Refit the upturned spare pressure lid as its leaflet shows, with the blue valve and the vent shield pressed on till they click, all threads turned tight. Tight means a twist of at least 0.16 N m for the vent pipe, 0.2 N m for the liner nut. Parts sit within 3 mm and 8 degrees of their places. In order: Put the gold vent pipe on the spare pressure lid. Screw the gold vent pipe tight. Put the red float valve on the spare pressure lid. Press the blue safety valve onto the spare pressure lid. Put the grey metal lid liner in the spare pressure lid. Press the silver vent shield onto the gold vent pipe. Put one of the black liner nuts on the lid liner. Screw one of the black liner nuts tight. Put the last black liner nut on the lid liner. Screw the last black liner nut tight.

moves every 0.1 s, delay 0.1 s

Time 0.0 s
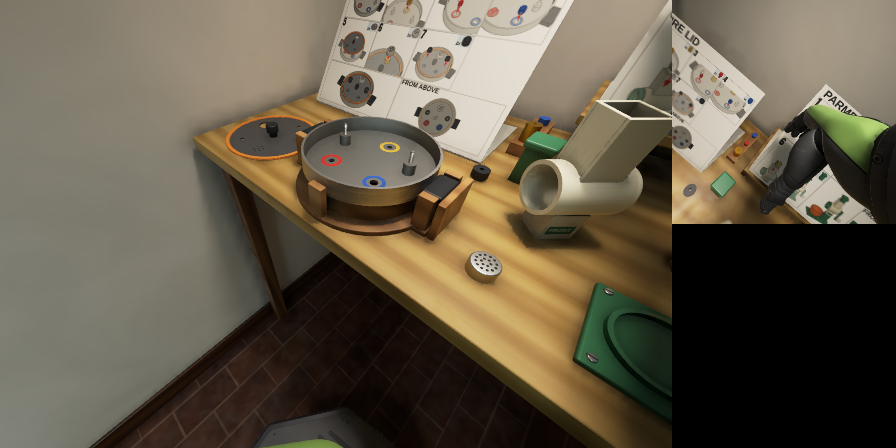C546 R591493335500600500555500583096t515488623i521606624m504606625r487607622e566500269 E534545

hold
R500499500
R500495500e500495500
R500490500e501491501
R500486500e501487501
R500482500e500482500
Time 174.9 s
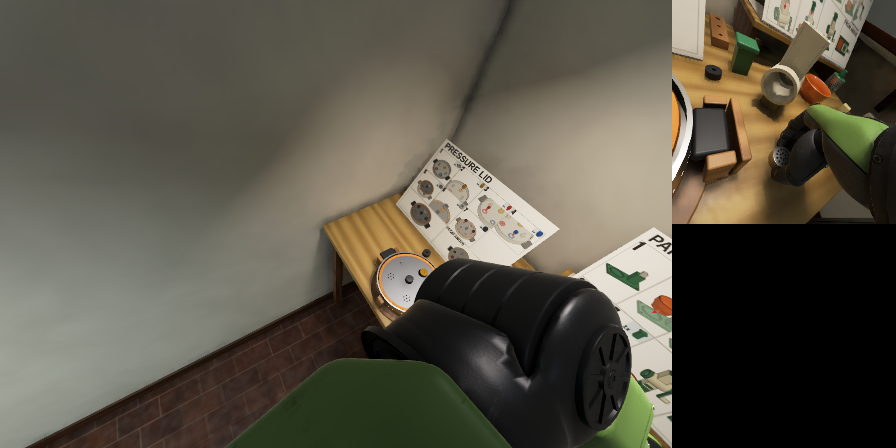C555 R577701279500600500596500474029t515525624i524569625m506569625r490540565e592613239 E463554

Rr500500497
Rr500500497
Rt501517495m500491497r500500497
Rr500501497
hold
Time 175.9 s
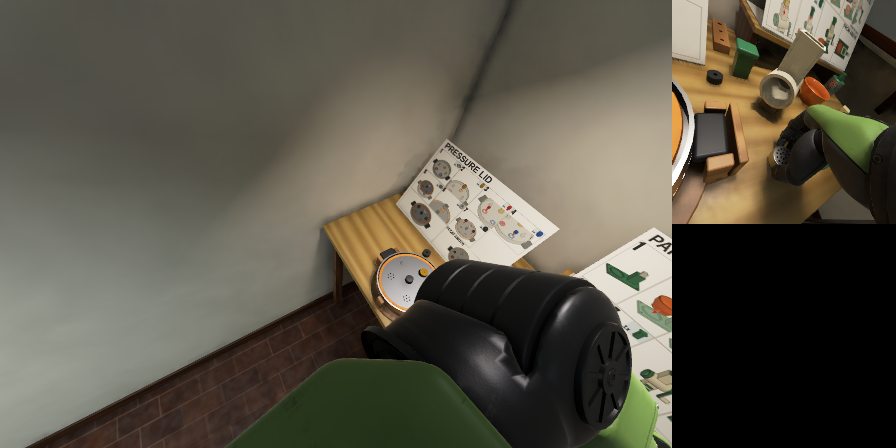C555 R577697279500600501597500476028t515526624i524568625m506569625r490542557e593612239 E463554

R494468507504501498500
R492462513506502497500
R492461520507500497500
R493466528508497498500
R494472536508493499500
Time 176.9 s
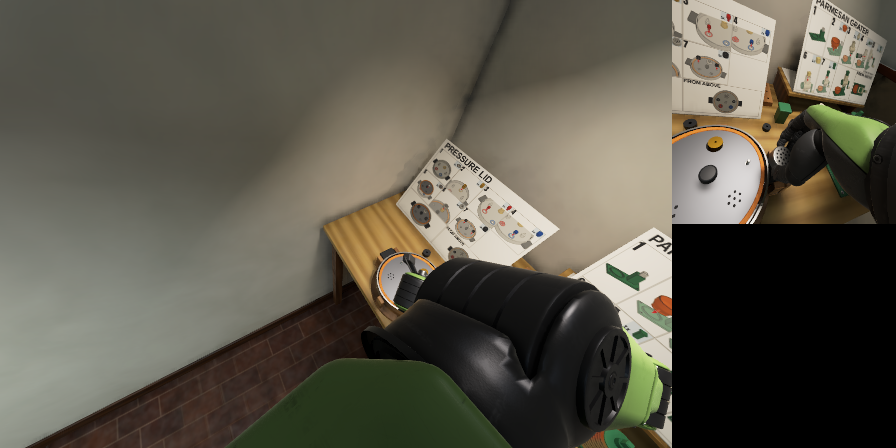C555 R569670308502598519600498498028t515526624i524568625m506569625r490542556e601607258 E463554

R495495516500493499500
hold
hold
hold
hold
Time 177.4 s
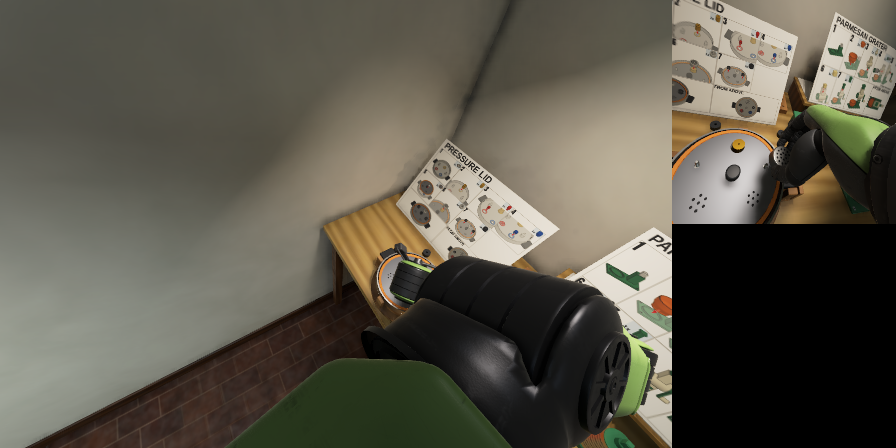C555 R567668314501598519600497508028t515526624i524568625m506569625r490542556e601607264 E463554

R500500500 B500500499
B504500491
B510500475
R500500499 B517499457
B522499443
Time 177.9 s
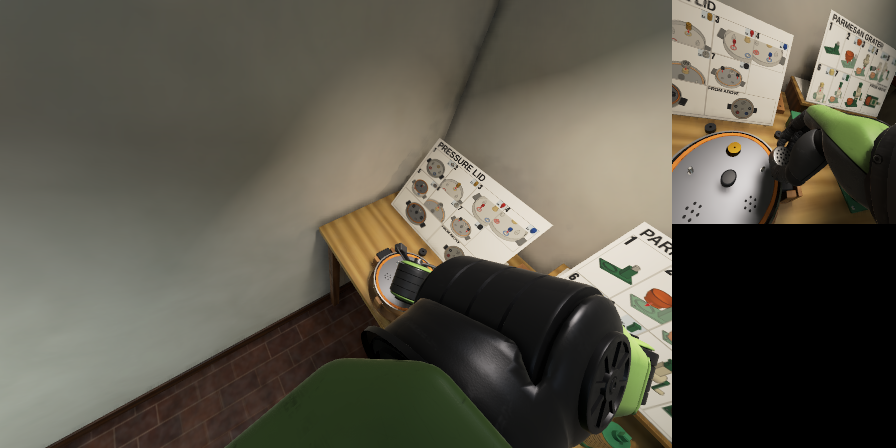C555 R567668315501598519600497508028t515526624i524568625m506569625r490542556e601607266 E463554

B526498435
B528498432
B526498435
B523499444
B518499456
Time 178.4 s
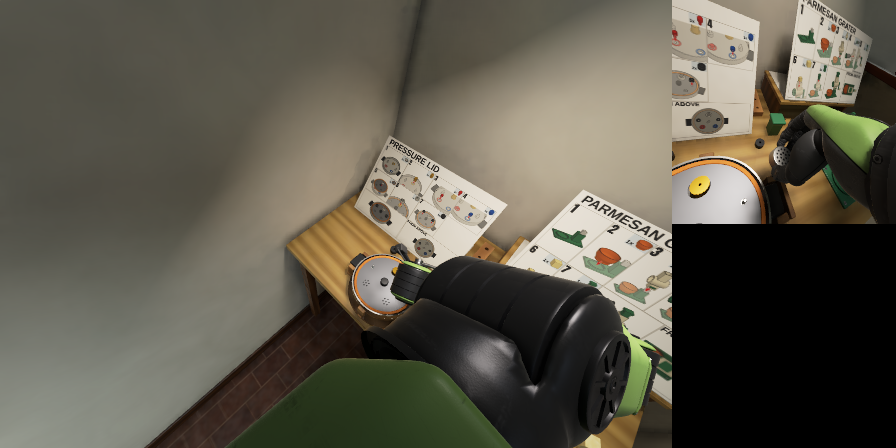C555 R567668314501598519600497508028t515526624i524568625m506569625r490542556e601607265 E463554

B511500472
hold
R500500500
hold
hold
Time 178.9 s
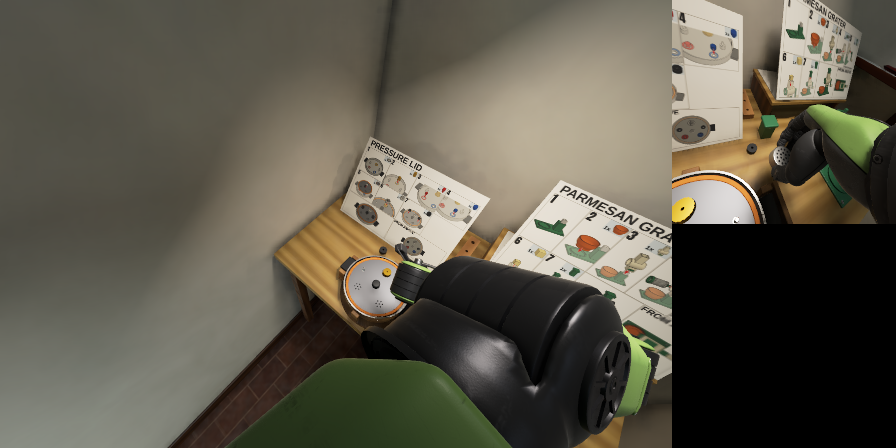C555 R567668314501598519600497508028t515526624i524568625m506569625r490542556e601607264 E463554

hold
R496499507498492500500
R492499513497484500500
R490499516496481501500
R490499516496481500500
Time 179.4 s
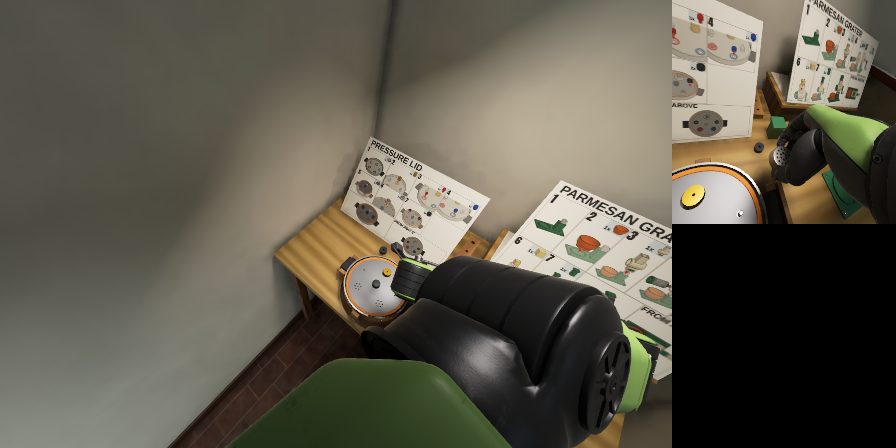C555 R565668318498599516598498522028t515526624i524568625m506569625r490542556e602606266 E463554

R490499515497481500500
R490499514497481500500
R490500513497481500500
R490500512497481500500
R490501511498481500500
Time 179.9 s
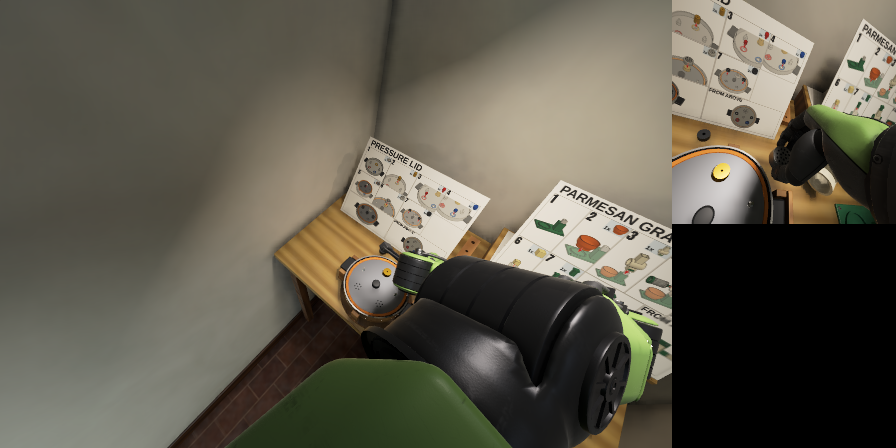C555 R559668325494600508584500554028t515526624i524568625m506569625r490542556e603603271 E463554

R490501510498481500500
R490502509498481499500
R490502509498481499500
R490503508499480499500
R490503507499480500500
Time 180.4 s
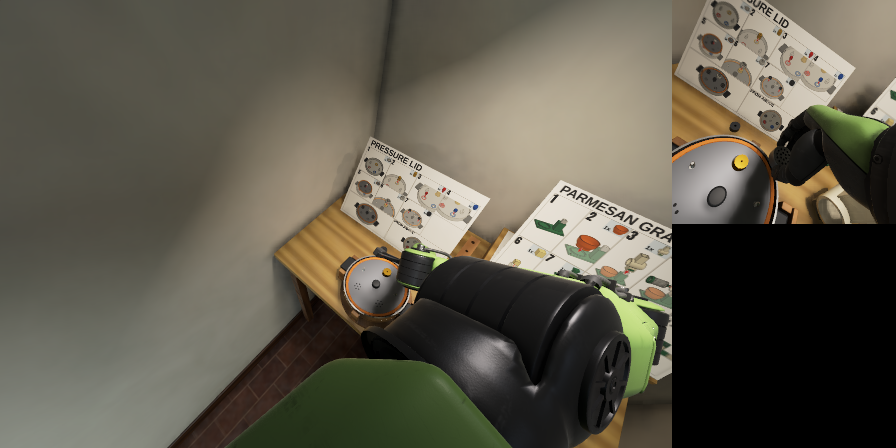C555 R554669330494600502560502580028t515526624i524568625m506569625r490542556e605600275 E463554

R491503506499481500500
R491504506499481499500
R490504505499481499500
R490504505500481499500
R492504505500481499500
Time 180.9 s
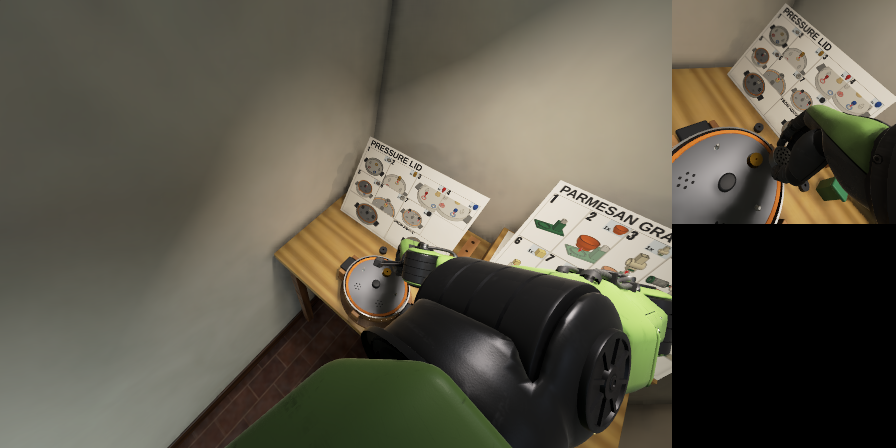C555 R549671333496600498528503596028t515526624i524568625m506569625r490542556e607597277 E463554

R492504504501480500500
R493505503501480500500
R493505503501481499500
R493504503502481499500
R494505502502482499500
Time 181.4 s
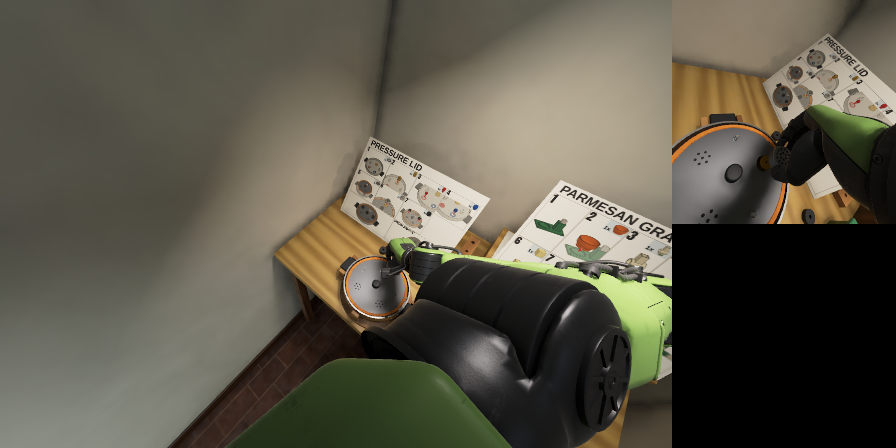C555 R545673335498600499493501600028t515526624i524568625m506569625r490542556e608593280 E463554

R496513501502486499500
R498521500502491500500
R498515500501495500500
hold
hold
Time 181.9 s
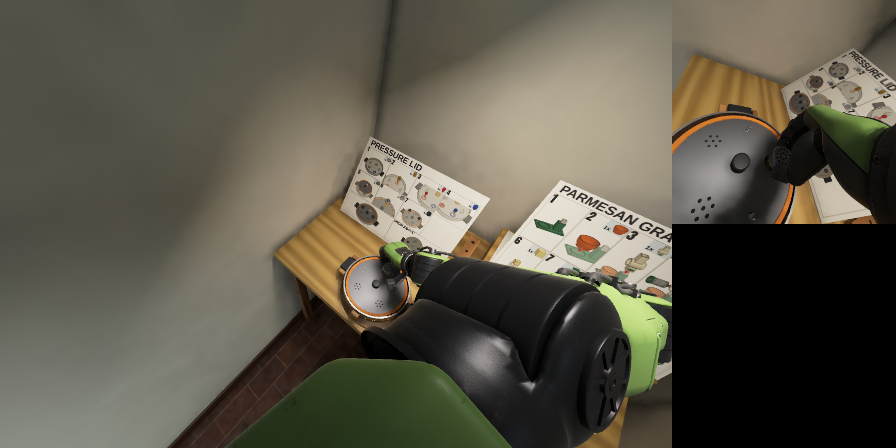C555 R544680335500600501473499596028t515526624i524568625m506569625r490542556e606598275 E463554

hold
R500503500500501501500
R500506500
R500506500
R499504500
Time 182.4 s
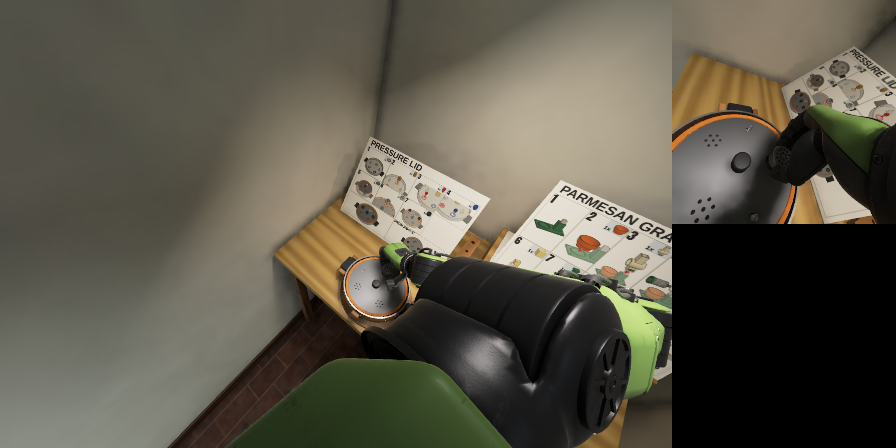C555 R544681335499600501474499597028t515526624i524568625m506569625r490542556e606599274 E463554

R499503500
R500503500
R500503500
R500503500
hold
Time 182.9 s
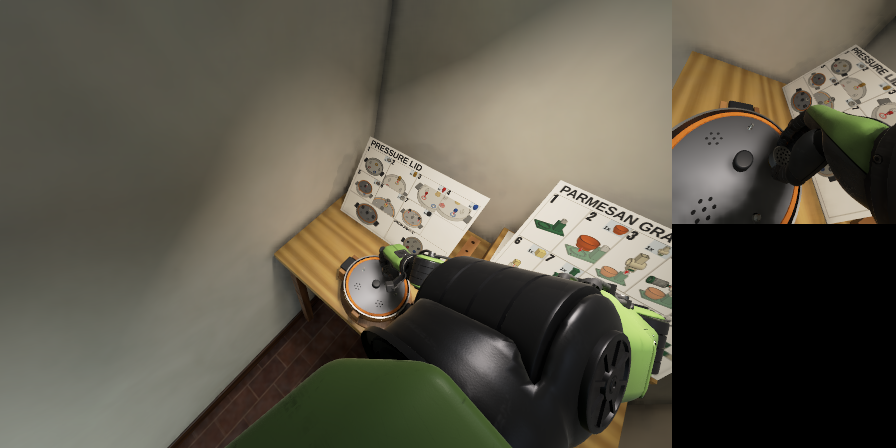C555 R544683335499600501474498597028t515526624i524568625m506569625r490542556e605601272 E463554

hold
hold
R500502500t503529491i498485496m501486495
R500504500t505542481i497478492m500480491
R500504500t505543480i497477492m499479491r500501500
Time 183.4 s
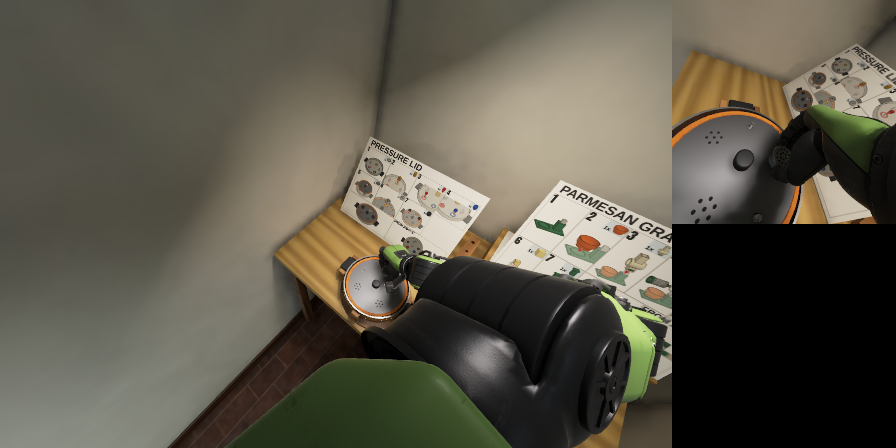C555 R544684335499600501474498597027t515526624i524568625m507568625r490542556e604602272 E463554

R500503500i497476492
R500504500500501500500m499479491
R500505501
R500506501
R500507500
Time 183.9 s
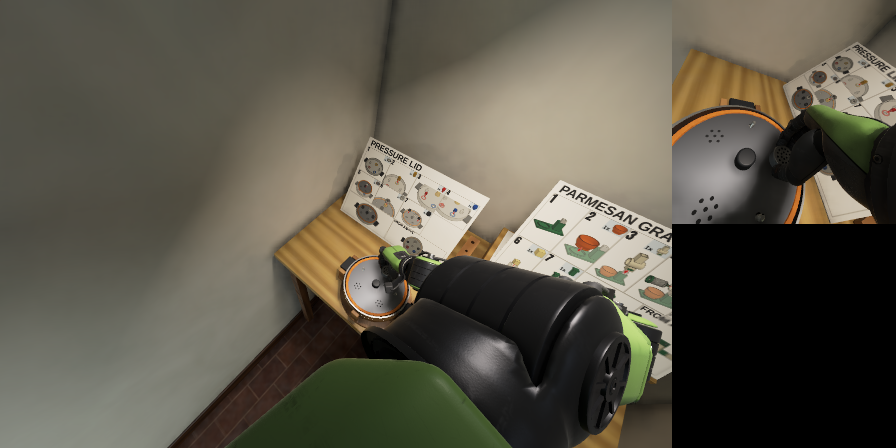C555 R544685336499600501475498597026t515527624i524567625m507568625r490543556e603604271 E463554

R500508500
R500509501
R500510501t506543479i496479492
R500511500
R501511500
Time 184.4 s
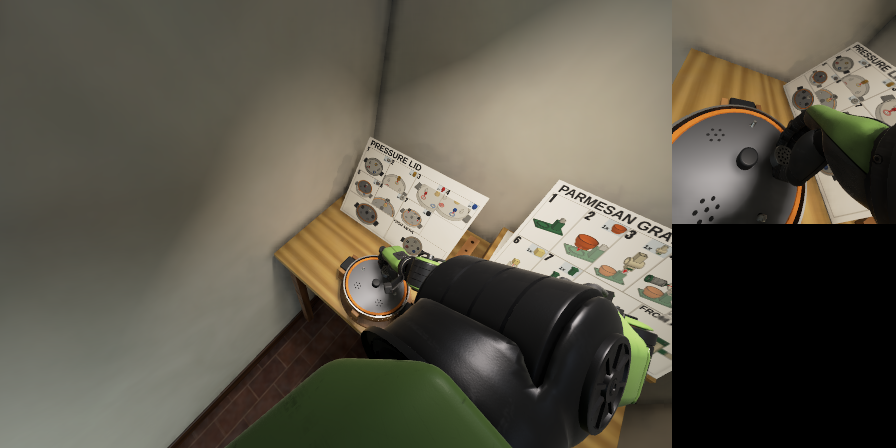C555 R543686336498600502475498597025t513526624i524566625m506567624r490543556e602605271 E463554

hold
hold
hold
R502505501499501500500t507541481i498481493m499481492
R501501501499502500500t506534486i498484495m499484494
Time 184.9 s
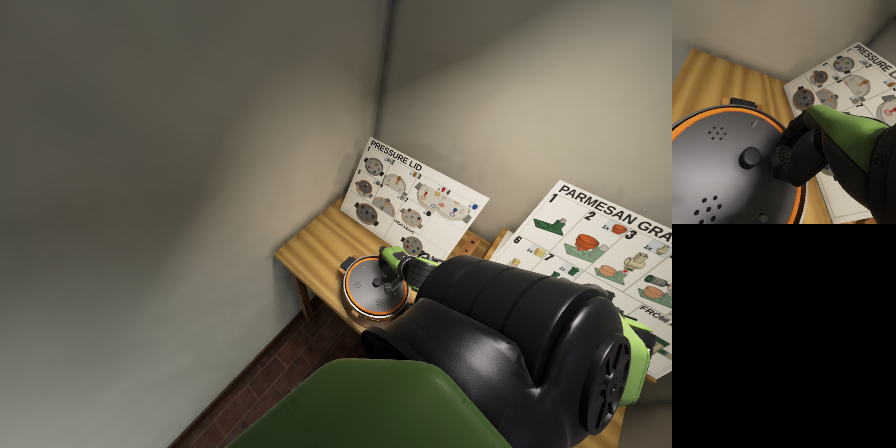C555 R543686336498600502475498597025t513527624i523566625m506568624r490543556e602605271 E463554

R501499501t505530489i498486496m500486495
R501498501t505527491i498488497m500488496
Rt504525492i498489497m500489496
Rt502518495i499492498m500492498r500500499
hold
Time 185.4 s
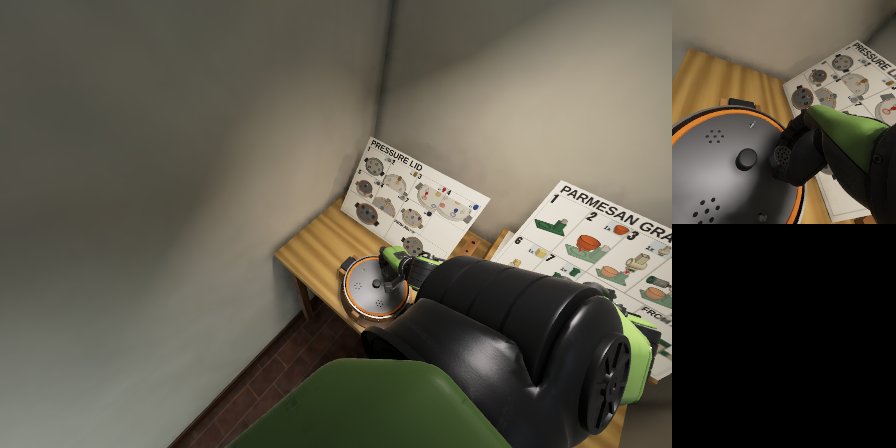C555 R544685335498600501476499597027t514526624i524567625m506568625r490543556e603604271 E463554

hold
R500500500t502519495i498492498
R500501500500499500500
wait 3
Rt501510498i499496499m500496499
R501501500t500501500i500500501m500499500
Rt500499500i500502500m500502500
Rt500498500i500503500m500503500
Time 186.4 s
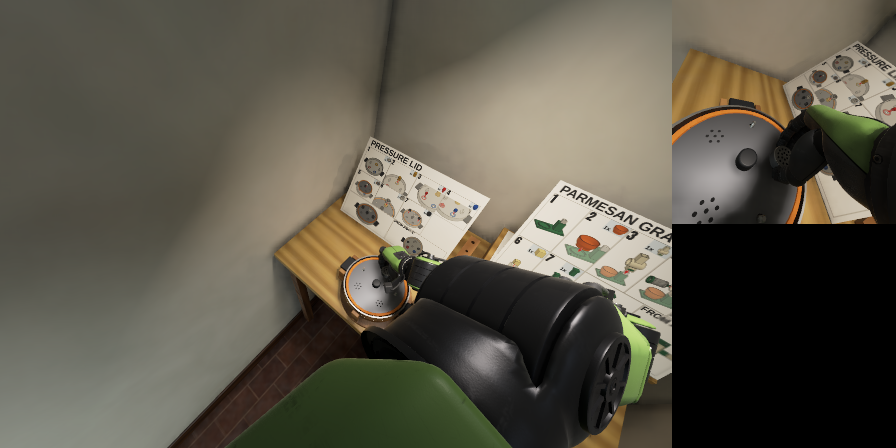C555 R544685336498600501475498597029t514524625i524567626m506568625r490543555e603604271 E463554

Rt500497500i500504500m500504500
Rt500492500i500507500m500507500r500499503
Rt500490500i500508500m500507500r500499505
R499501500t501490500r500499505
Rr500499505
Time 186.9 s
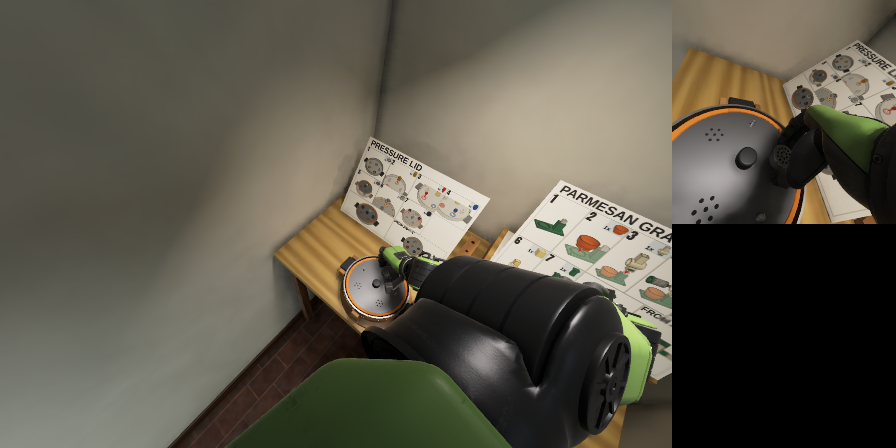C555 R544686335498600501475499597044t514517625i524576626m506576625r490542558e603604270 E463554

Rr500499505
Rr500499505
Rr500499503
Rt501499500
hold
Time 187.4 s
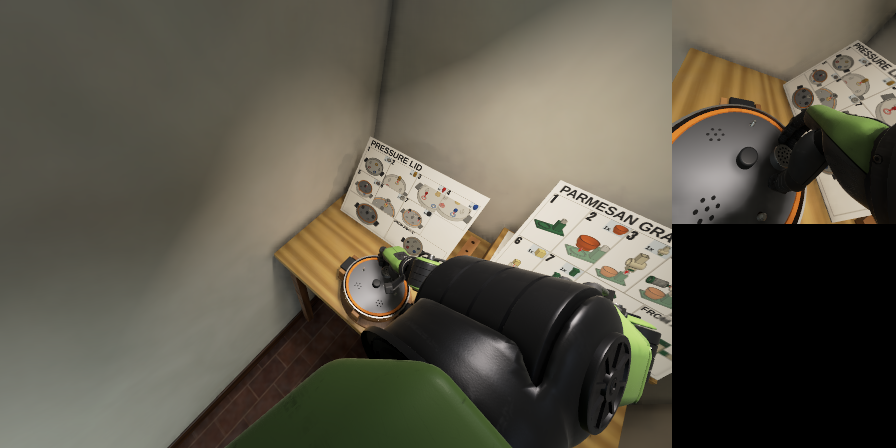C555 R544686335498600501475499597050t515513624i524578626m506578625r490540566e603604270 E463554

Rt501500500
R500497501t500505500i499496500m500496500
R500492501
R500484501t500505500
R500478501i500498500m500498500
R502481502500496498500t500508499i500495499m500496499r500500498
R505490504502489496500t500501500i501500500m500501500r500500501
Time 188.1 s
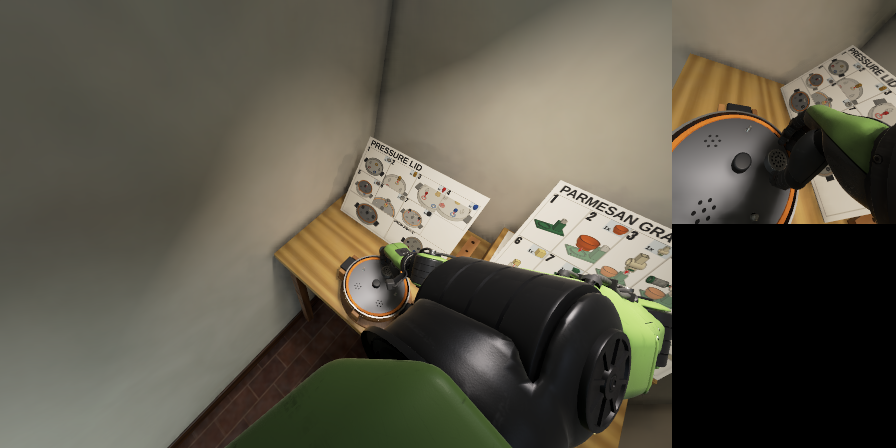C555 R544680336498600501475499597041t515518624i523574626m506574625r490540566e606598275 E463554

R508497507503485494500i500501500m500502500r500500501
R511500509503484493500r500500501
R513500510503484493500
R514501511502484493500
R516502512502484493500
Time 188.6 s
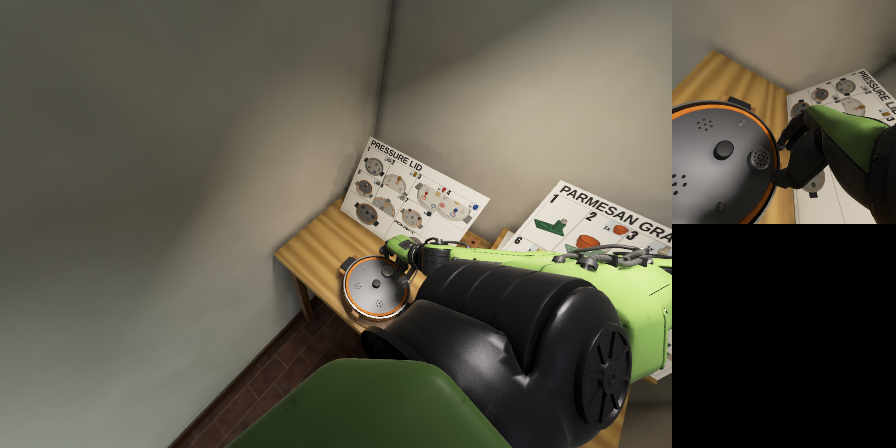C555 R549677340508599506452499588039t515520624i523574625m506574625r490540566e610587285 E463554

R518502512502484493500
R522505512502484493500
R527508510501484493500
R534512504499485494500
R539516496497488496500
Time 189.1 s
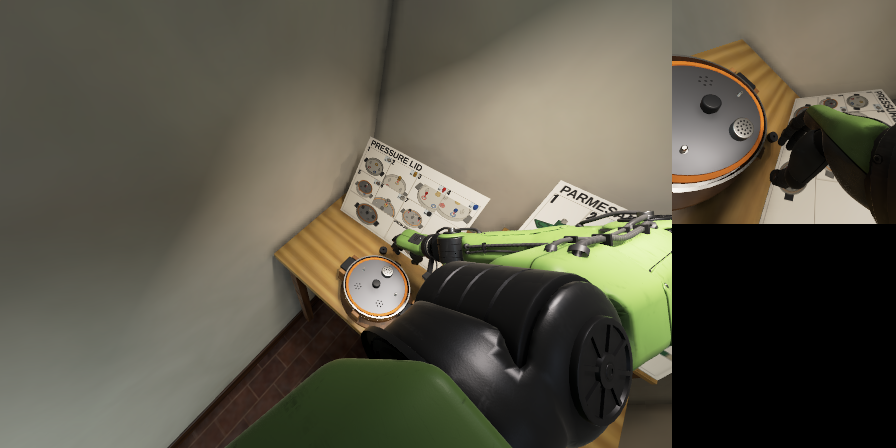C555 R560679346518598513428503570040t515520624i523574625m506575625r490540566e610578293 E463554

R539519485496492499500
R536520474494498502500
R529519471494502505500
R522517473495505506500
R513511481497504504500
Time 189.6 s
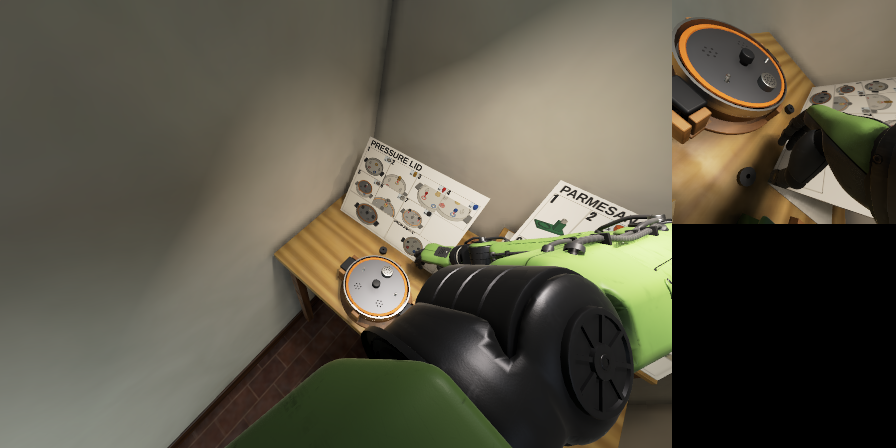C555 R579689338516598508421508561040t515520624i523574625m506575625r490540566e612578288 E463554

R505505491
hold
R500500501500501500500
R500500500
hold
